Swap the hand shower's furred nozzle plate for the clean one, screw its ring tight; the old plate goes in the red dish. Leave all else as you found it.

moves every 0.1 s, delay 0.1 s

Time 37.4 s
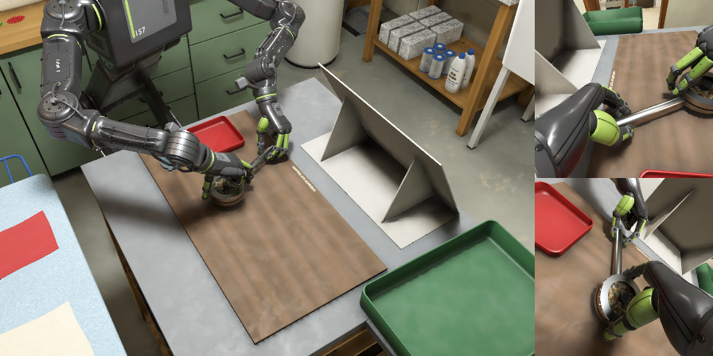C547 R469734466500600499593501538096t516488623i524604625m506607625r490542561l478539555e376682473 L495739501470587460420500560016t515468624i523438625m506436625r490457556l478458551e510701609

R500497502501538499500l501500504
R501498501500537499500r500500502 Lt501471488
R500499501500536500500
R500499501500536500500
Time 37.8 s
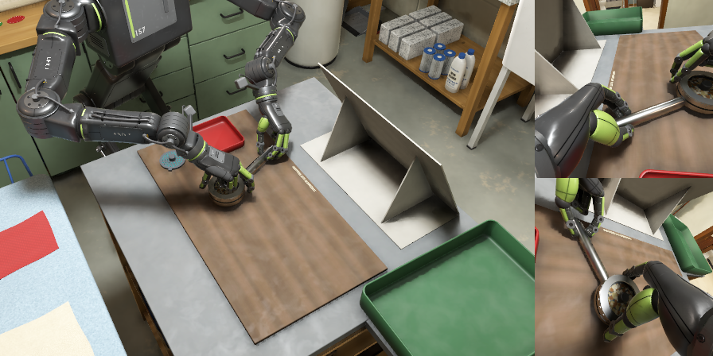C547 R469734466500600500598500482096t515488623i524604625m506606625r490541565l479539559e370678472 L495739501470587460420500560016t515468624i523438625m506436625r490457556l478458551e510701609

R500499501500540500500
R501498501499544500500
R501498501499547500500
R501498501500550500500e535504506
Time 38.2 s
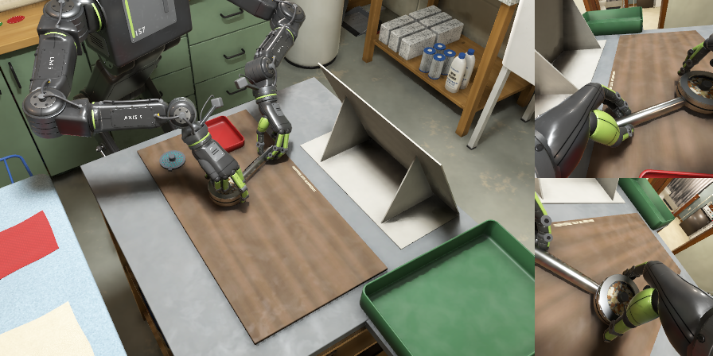C547 R469734466501600500561500420096t515488623i524604625m506606625r490541566l479539559e376680473 L495739501470587460420500560016t515468624i523438625m506436625r490457556l478458551e510701609

R500498501500552500500
R500498501499553500500
R500500502500553501500e548506517
R500499502500553501500
